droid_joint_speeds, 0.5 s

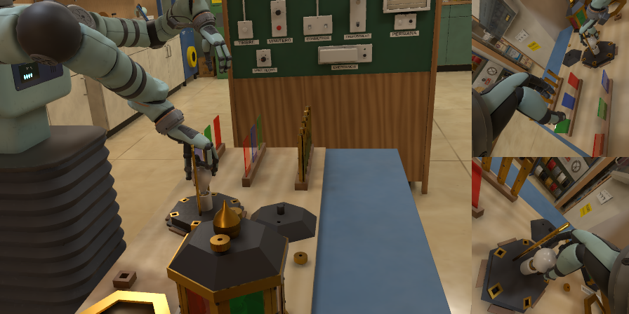R joints 93 39 -106 109 -159 83 -87, 480 -78 119, 0 0 -100, 98 -18 0, 18, tips -3 18 105, 29 60 106, 5 37 60. L joints 38 73 -17 120 107 -87 35, 445 257 288, 0 -1 -100, -78 62 -1, 42, tips 12 -12 105, 17 -67 106, 3 -66 105. Torso joints 300. Base. Camera 772 -941 491, -22 91 -35, 97 21 -8

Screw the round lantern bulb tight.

[0.00, 0.00, 0.00, 0.00, 0.00, 0.00, 0.00, 0.87, 0.021, -0.006, -0.002, -0.021, 0.007, -0.002, 0.000, 0.000, 0.000, 0.00, 0.00, 0.00, 0.00, 0.00, 0.00, 0.00, 0.48, 0.000, 0.000, 0.000, 0.000, 0.000, 0.000, 0.000, 0.000, 0.000, 0.000, 0.000, 0.000, 0.000]
